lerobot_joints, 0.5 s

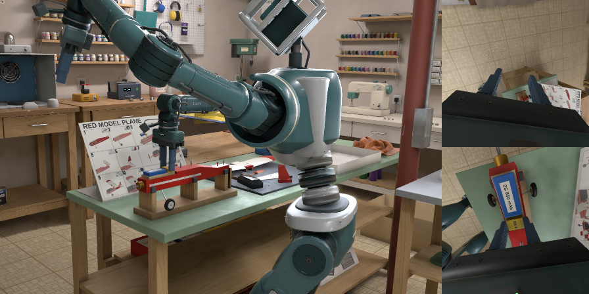R joints 82 17 -85 93 -98 92 5, 450 -13 153, 2 1 -100, 94 -34 1, 33. L joints 135 61 -102 82 -83 103 -113, 485 414 465, 35 6 -94, 69 -70 21, 56. Torso joints 391. Base. Camera -328 1275 517, 41 -89 -19, -91 -42 2
{"right_j1.pos": 82.1, "right_j2.pos": 17.0, "right_j3.pos": -84.6, "right_j4.pos": 92.8, "right_j5.pos": -98.2, "right_j6.pos": 92.3, "right_j7.pos": 4.9, "right_grip.pos": 30, "left_j1.pos": 135.5, "left_j2.pos": 60.6, "left_j3.pos": -102.2, "left_j4.pos": 82.5, "left_j5.pos": -82.8, "left_j6.pos": 102.6, "left_j7.pos": -113.3, "left_grip.pos": 51, "t1.pos": 390.8, "forward.pos": 0.0, "left.pos": 0.0, "turn_left.pos": 0.0}

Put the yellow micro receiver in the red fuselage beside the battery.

{"right_j1.pos": 81.8, "right_j2.pos": 16.6, "right_j3.pos": -85.1, "right_j4.pos": 91.6, "right_j5.pos": -97.9, "right_j6.pos": 92.6, "right_j7.pos": 4.4, "right_grip.pos": 39, "left_j1.pos": 135.5, "left_j2.pos": 60.6, "left_j3.pos": -102.2, "left_j4.pos": 82.4, "left_j5.pos": -82.7, "left_j6.pos": 102.6, "left_j7.pos": -113.3, "left_grip.pos": 51, "t1.pos": 390.7, "forward.pos": -0.1, "left.pos": -0.2, "turn_left.pos": 0.0}
